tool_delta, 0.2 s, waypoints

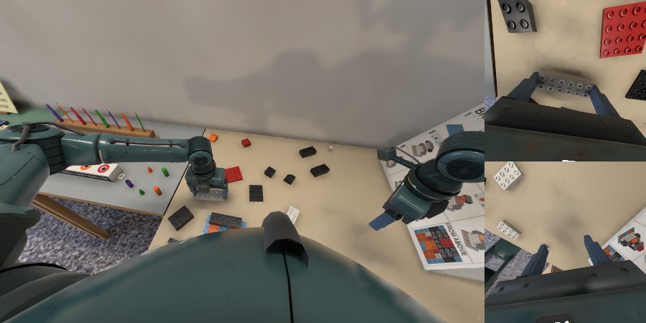R 339 411 181, 0 100 1, 77 -1 64, 70. L -109 542 313, 0 100 -1, 100 0 -9, 95. Base. Head 10 50. Camera 561, 0 76 64, 100 0 0

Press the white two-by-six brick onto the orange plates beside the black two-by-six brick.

R500500500500500499500 L500500476500500500490 B499500500
